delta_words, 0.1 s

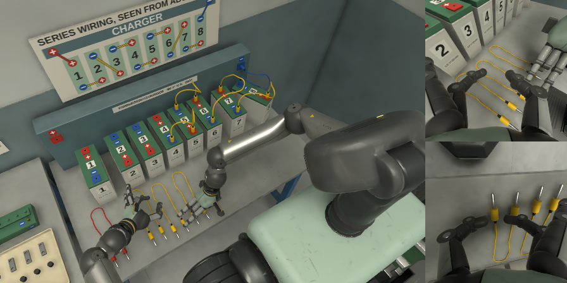R -6 1151 474, -16 98 -10, -81 -19 -56, 24, tips 0 -22 129, 23 102 129, 0 20 130, -23 101 130. L -193 1045 456, 35 52 78, 89 7 -44, 33, tips 0 26 144, 23 -102 129, 0 -25 146, -23 -103 129. Base. Camera 1918, 2 82 57, 100 -2 0

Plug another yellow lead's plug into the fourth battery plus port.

R left 1 down 13 near 1 tipaway 0 open 1t500500500i500500500m500501501r500502498 L right 0 tipaway 0 open 1t500501500i500500500m500500500r500500500 B500500500
